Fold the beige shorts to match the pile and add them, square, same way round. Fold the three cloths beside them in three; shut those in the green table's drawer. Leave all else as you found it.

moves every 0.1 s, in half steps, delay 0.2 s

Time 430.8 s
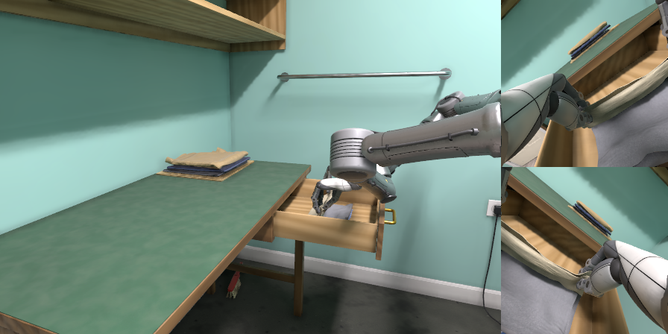C514 R578608575469594511411467531000t517541634i526554636m507554637r489551632e692526568 L559608524469594513587533463000t517460635i526447635m507446637r489449631e557540432

R521520488498500497500t506544475 L521520488498500497500t506455475
R522516489498500497500t506544475 L522518489499500496500t506455475
R524514488499500496500t506544475 L522514489499500496500t506455475
R522510489499500496500t506544475 L522510489498500497500t506455475e507504507
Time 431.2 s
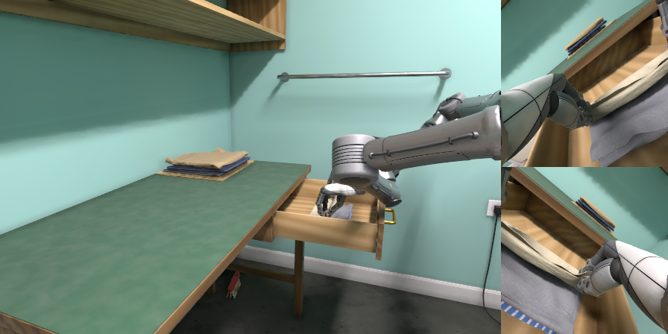C514 R582613573471595510410470532000t517541634i526554636m507554637r489551632e694527568 L563613522472595512587530462000t517460635i526447635m507446637r489449631e558543432

R520508491t506544475 L522508489t506455475
R517504493499500498500t506544475 L517504493499500498500t506455475
R513502494t506544475 L513502494t506455475
R508500494t506544475 Lt506455475
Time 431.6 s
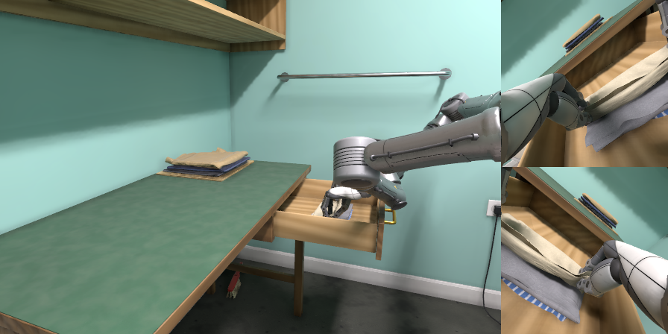C514 R587615571474596509409472532000t517541634i526554636m507554637r489551632e696527568 L567615521474596511588528462000t517460635i526447635m507446637r489449631e559545433

Rt506544475 Lt506455475
Rt506544475 L500498497t506455475
R499496498t506544475 Lt506455475
Rt506543476i492474486 L502498496t506456476i492525486m498516490r500499500
R505496497500500497500t503529486i496487494m499495495r500509501 L507498495500500497500t503470486i496513493m499505494r499491501
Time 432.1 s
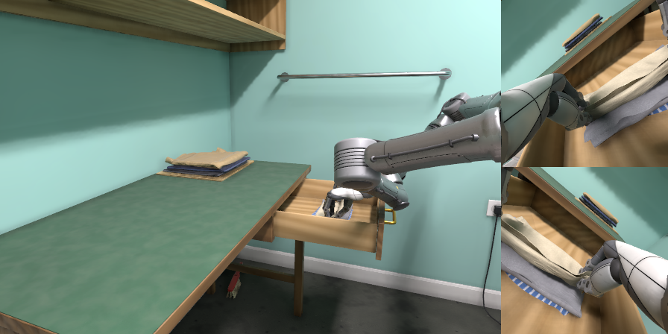C514 R588616571474596509409472532000t517541634i526554636m507554637r489551632e698527568 L568616520474596511588528462000t517460635i526447635m507446637r489449631e559546433

R509496496t499499497i500510500m500518500r500523502 L508496494t498501498i500488501m500485499r499477502
R511496495499500496500t496477500i501528501m500527500r500531500 L508496494498500497500t496523500i500475500m499475499r500467501
R508496494t495470501i499526500m500524500r500521499 L508496494498500497500t495529500i497469499m500473499r501478499
R507496495499500498500i498523499m500517499 L508496494i498477499m500482499
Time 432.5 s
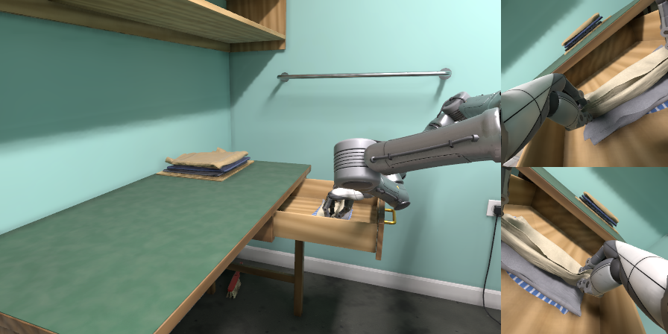C514 R589615571475596509409473532000t517544633i526557636m506558636r489561633e698526568 L569616520476596511588527462000t517457633i528444635m507441636r488439633e559546432

R507496495498500497500t498490500i498509498r500506499 L507496495500500497500t499509500r500495499
R507496495t500499500e494488502 L507496495499500496500t500501500i500498500m500498500
R507496495499500496500 L507496495
R507496495i500499500 L507498495498500497500
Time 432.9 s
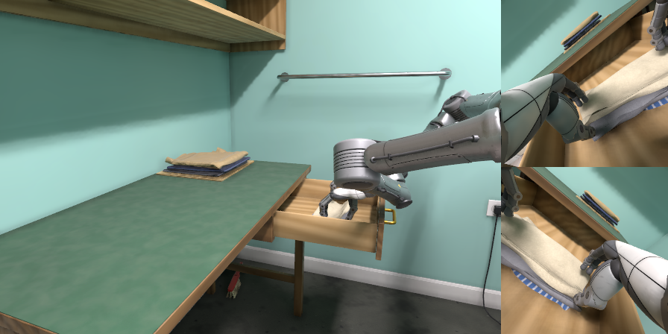C514 R590615570477597508408476532054t513515634i524586635m506585635r489583632e698525568 L571615519477597510589525462054t513485634i525414635m507415635r489416632e559546432

R507496495499500496500 L507498495498500497500
R507496495 L507496495
R507494495499500498500 L507496495500500497500
R508496494498500497500 L508496494499500496500
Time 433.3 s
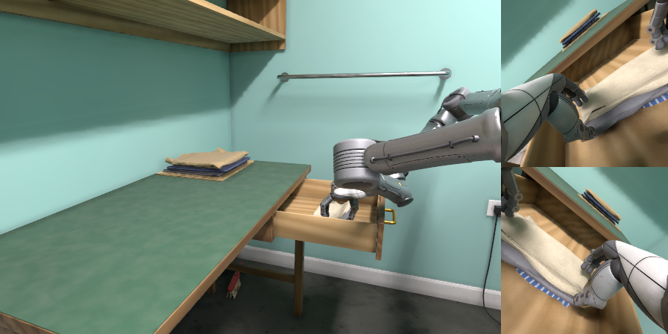C514 R592615570480598508408478532054t513516634i524585635m506586635r489586631e697522568 L572615519480598509590522461053t513484634i525414635m507414635r489414632e559546432

R507496495499500496500 L507496495
R507496495 L507496495498500497500
R507496495500500497500 L507498495
R509496496498500497500 L507496495498500497500
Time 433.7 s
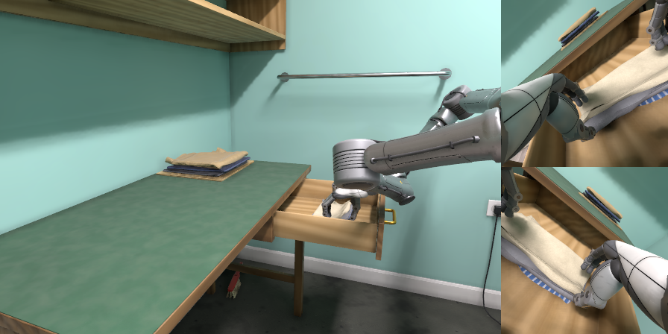C514 R593615569482598507407481532053t513516634i524585635m506586635r489586631e697520568 L573615518482598508590520461053t513484634i525414635m507414635r489414632e558546432

R507496495498500497500 L507496495
R507496495499500496500 L507496495500500497500
R507494495 L508496494500500497500
R508482494500500497500 L508482494498500497500
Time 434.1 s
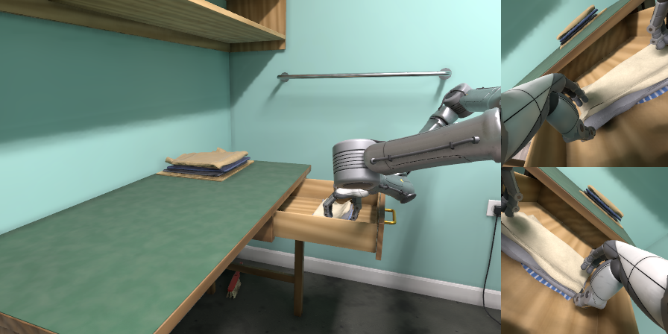C514 R595614568484599506407483533053t513516634i524585635m506586635r489586631e698519568 L575614517484599507590517461053t513484634i525414635m507414635r489414632e558546432

R510468493499500498500 L508466494e495478506
R505448497501500502500 L505448497501500502500e493468507
R500434497502500506500 L500436497503500505500e492466506
R491430501504500512500 L491432501505500511500e493464507
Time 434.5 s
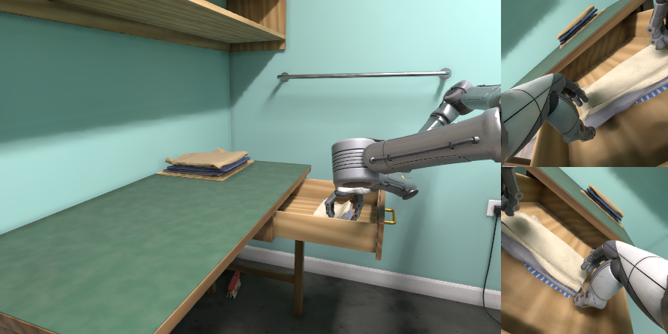C514 R596611568486599505407485533053t513516634i524585635m506586635r489586631e698515568 L576611517486599506591515461053t513484634i525414635m507414635r489414632e558544432

R483434504506500515500 L483434504507500517500e494464509
R473438507508500521500 L475438506508500521500e496466508
R466442504507500524500 L466442504510500525500e495470503
R463452504509500523500 L463454504511500522500e493472500
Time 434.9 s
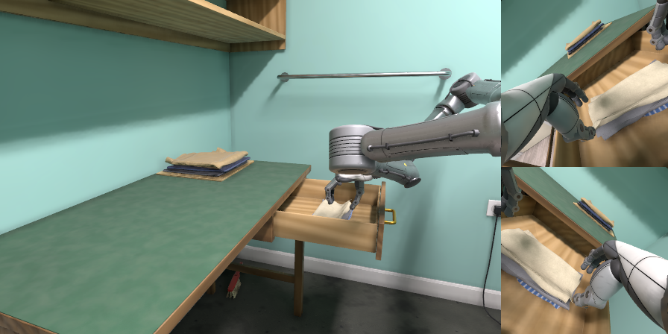C514 R594598569479597508408477532053t513516634i524585635m506586635r489586631e703509567 L575599517479597510589523461053t513484634i525414635m507414635r489414632e556537433

R464462501508500521500 L465462503509500520500
R468474500506500515500 L470474502508500514500
R476480500504500512500 L476480500505500511500
L486488498
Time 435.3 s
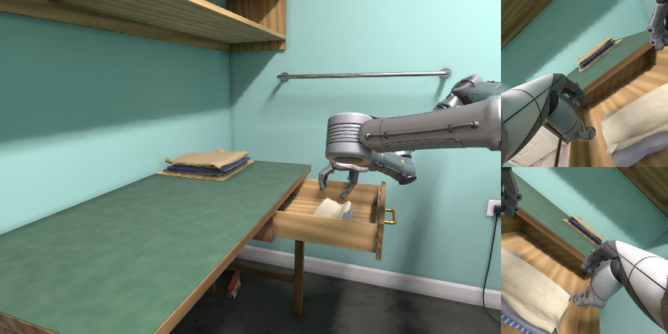C514 R587588570464592513413461530053t513516634i524585635m506586635r489586631e704512567 L567589519464592516584539463053t513484634i525414635m507414635r489414632e554531433

R496494498
hold
hold
R513488491503500505500t500502500i500499500m500498500r500498500 L498490490
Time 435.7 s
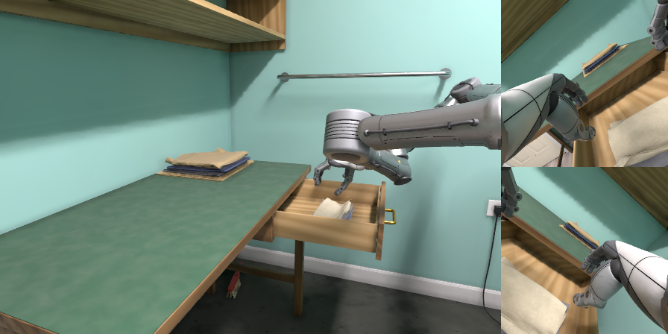C514 R583586570459590515415456530053t513516634i524585635m506586635r489586631e703513567 L563586519460590518582544464053t513484634i525414635m507414635r489414632e553529432

R527478483505500511500t501505500i500495500m500495500r500495500 L493478480
R545466473506500515500t501508500i500492500m500492500r500491500 L490466468
R555464466507500520500t501505500i500496500m500495500r500495500e551478486 L487460460e476472476
R563468461509500523500t501504500i500496500m500495500r500495500 L484458457
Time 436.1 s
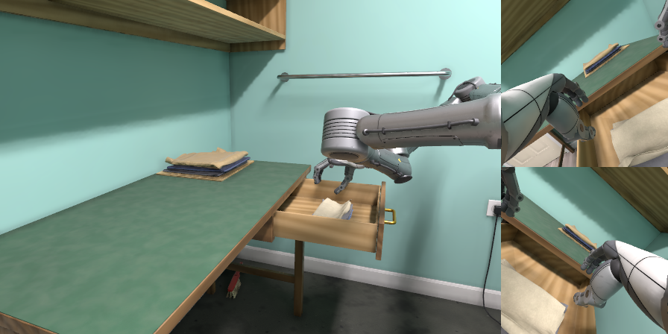C514 R586583569455588517417452529047t513519634i524582635m506582635r489583631e706513567 L562583517460590518582544464053t513484634i525414635m507414635r489414632e552528431

R565478457509500523500t501504500i500496500m500496500r500497500 L483462458
R564488452508500521500 L484466460
R562492449507500520500t501508499i500497500 L485470462
R560496446507500520500t500501500i501500500 L485474462
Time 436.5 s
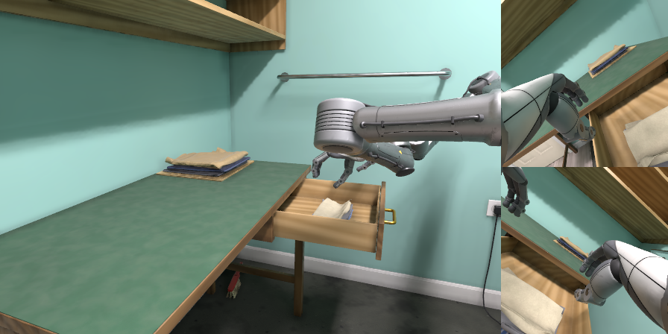C514 R599577561442578522426438526035t514525634i524576635m506576635r489576631e717508563 L559576509460590518582544464053t513484634i525414635m507414635r489414632e546523424

R558498444505500518500 L485476462e482484471
R557500442505500518500 L486478463e483482473
R557502442505500518500 L489480466e486482476
R557508442506502515500 L490484468
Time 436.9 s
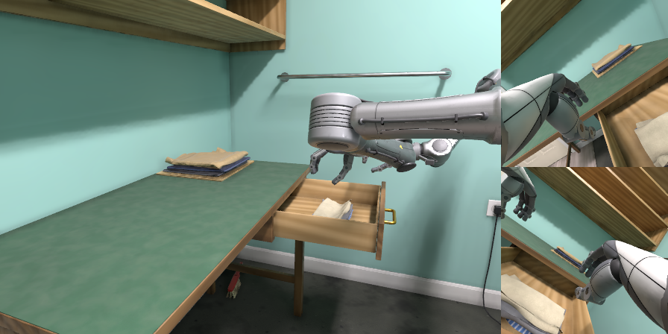C514 R610576551432569525435427523031t515527634i525575635m506575635r489576631e723507561 L556570501460590518582544464053t513484634i525414635m507414635r489414632e542520417

R555512442505502514500 L489482471
R551524444506500513500 L492486474
R551532447505500511500 L492488479
R548540449504502509500e498562501 L493488480
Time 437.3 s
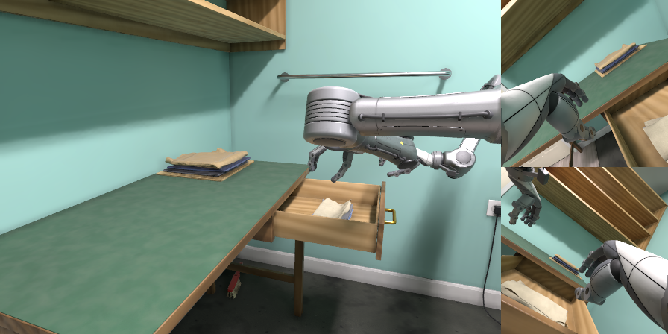C514 R622577540425560528444420521032t515527634i525575635m506575635r489576631e726511560 L554567495460590518582544464053t513484634i525414635m507414635r489414632e539517412

R544546452502502510500e500572497 L493488480
R537554452504500512500e501586492 L492488479
R529560455505500511500e498594487 L491488477
R516566460506500513500e491598487 L492486474
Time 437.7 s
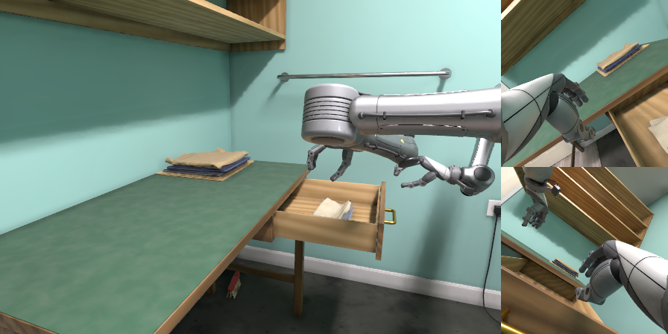C514 R631585530421552531451415519032t515527634i525575635m506575635r489576631e726523560 L553565492460590518582544464053t513484634i525414635m507414635r489414632e537516408

R503570466506500513500e483600483 L490488473
R498574472506500513500 L489488474
R496574476505500511500 L493490476
R496568483502500510500 L493490476
